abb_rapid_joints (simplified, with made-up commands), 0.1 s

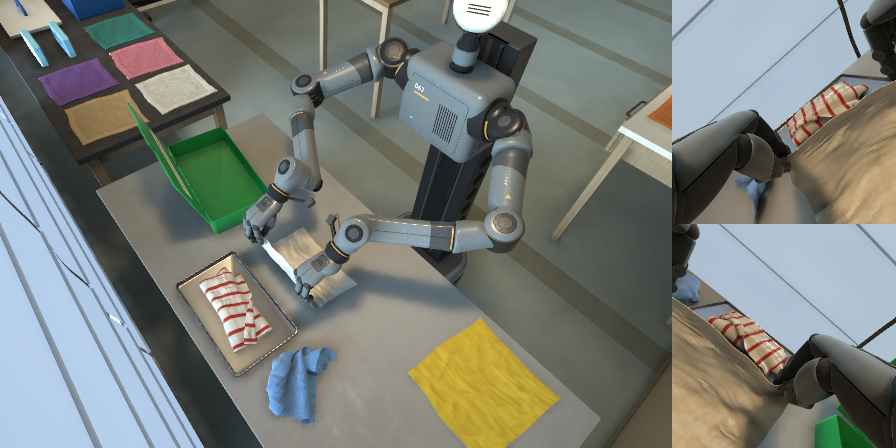R joints 63 41 -69 88 28 -60 73, 724 -68 109, 21 1 -98, 98 3 21, 0, tips 12 43 122, 24 48 124, 6 53 128, -13 48 121. L joints 59 52 -66 93 33 -53 64, 722 141 114, 20 -2 -98, -98 8 -20, 0, tips 13 -43 123, 24 -49 124, 6 -51 127, -13 -48 120. Torso joints 631. Base. Camera 1023 589 1106, -40 -45 -80, -77 64 3
T_ROB_R: MoveAbsJ [63.2,41.4,-69.4,88.1,27.7,-59.8,72.5], v10, fine, tool0;
T_ROB_R: g_MoveTo 0.0;
T_ROB_R: Set_thumb [12.3,42.8,122.3];
T_ROB_R: Set_index [23.6,48.0,124.1];
T_ROB_R: Set_middle [5.6,53.3,127.5];
T_ROB_R: Set_ring [-12.6,47.9,120.9];
T_ROB_L: MoveAbsJ [59.0,52.0,-65.6,93.2,33.0,-53.4,63.9], v10, fine, tool0;
T_ROB_L: g_MoveTo 0.0;
T_ROB_L: Set_thumb [13.0,-43.3,122.7];
T_ROB_L: Set_index [23.6,-48.7,124.3];
T_ROB_L: Set_middle [5.6,-51.2,126.6];
T_ROB_L: Set_ring [-12.7,-47.9,120.5];
Set_torso [631.4];
Set_base [0.0,0.0,0.0];

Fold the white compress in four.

T_ROB_R: MoveAbsJ [62.6,41.9,-69.4,89.7,26.2,-60.3,73.5], v80, fine, tool0;
T_ROB_R: Set_thumb [22.3,77.1,102.5];
T_ROB_R: Set_index [21.7,27.2,112.8];
T_ROB_R: Set_middle [5.6,35.8,118.0];
T_ROB_R: Set_ring [-13.0,48.4,121.0];
T_ROB_L: MoveAbsJ [58.0,52.9,-65.2,94.8,31.6,-53.2,64.9], v80, fine, tool0;
T_ROB_L: Set_thumb [22.2,-78.6,102.8];
T_ROB_L: Set_index [21.7,-25.2,111.8];
T_ROB_L: Set_middle [5.6,-36.2,117.8];
T_ROB_L: Set_ring [-12.2,-48.6,120.4];
Set_base [-0.2,0.0,0.0];
